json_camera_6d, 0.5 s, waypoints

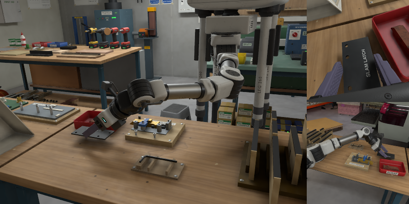R -194 88 854, -71 51 49, 38 -32 87, 59. Base. Camera 404, -4 -94 -33
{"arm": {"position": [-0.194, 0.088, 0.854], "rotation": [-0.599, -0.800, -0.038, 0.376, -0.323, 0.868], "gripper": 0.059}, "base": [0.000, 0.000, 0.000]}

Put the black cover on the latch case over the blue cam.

{"arm": {"position": [-0.078, 0.043, 0.864], "rotation": [-0.598, -0.800, -0.039, 0.378, -0.325, 0.867], "gripper": 0.049}, "base": [0.000, 0.000, 0.000]}
